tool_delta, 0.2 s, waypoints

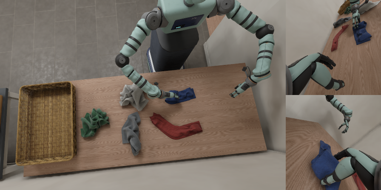R 206 1158 218, 34 94 -5, 93 -35 -13, 65, tips 13 4 106, 18 80 107, 4 84 106. L 604 1035 230, -1 100 0, 61 0 79, 46, tips 13 -10 105, 18 -69 106, 3 -69 106. Base. Camera 1186, -1 98 20, 100 1 0

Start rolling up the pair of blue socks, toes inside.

R500501501499500500496t500502500i500500500m500498500 L500500500500500500501t500500500i500500500m500500500 B500500500
